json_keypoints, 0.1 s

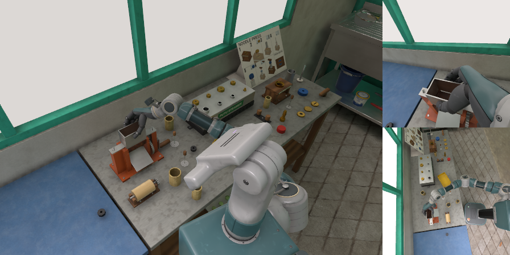R 686 53 210, -16 66 -74, 97 22 -1, 53, tips 15 11 125, 21 80 125, 4 78 125, -12 78 122, -28 77 109. Base. Camera -123 232 1005, 62 -36 -69, -47 -88 3
{"arm": {"points": [704.2, -25.3, 298.5, 650.1, 45.1, 210.0, 721.2, 61.4, 209.6], "thumb": [15.3, 11.1, 124.5], "index": [20.7, 79.7, 125.3], "middle": [4.3, 78.5, 125.4], "ring": [-12.5, 77.8, 121.9], "little": [-27.8, 77.3, 109.2]}, "base": [0.0, 0.0, 0.000]}

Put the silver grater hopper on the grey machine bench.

{"arm": {"points": [704.1, -25.5, 298.5, 652.5, 45.6, 210.0, 718.4, 60.7, 209.6], "thumb": [15.3, 17.1, 124.5], "index": [20.7, 76.7, 125.3], "middle": [4.3, 77.5, 125.4], "ring": [-12.5, 76.8, 121.9], "little": [-26.7, 78.1, 109.1]}, "base": [-0.1, 0.0, 0.000]}
